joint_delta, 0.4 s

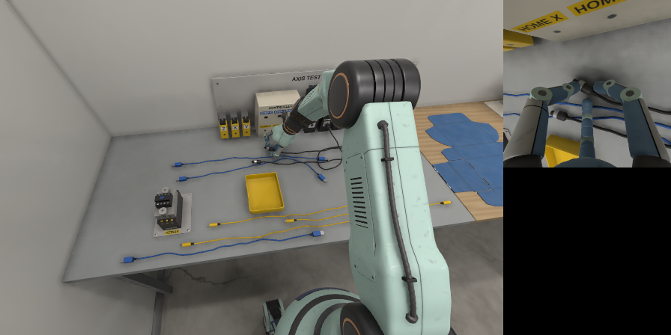R joints 4 47 86 37 34 95, 617 32 871, 23 31 -92, -58 -72 -38, 25, tips 0 -20 147, 18 10 146, -18 10 146. Torso joints 299. Base. Head -8 54. Camera 43 200 1542, 58 -8 -81, -14 -99 0

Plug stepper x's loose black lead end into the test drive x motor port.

R498504495498499503501t500500500i500500500m500500500 B500500500
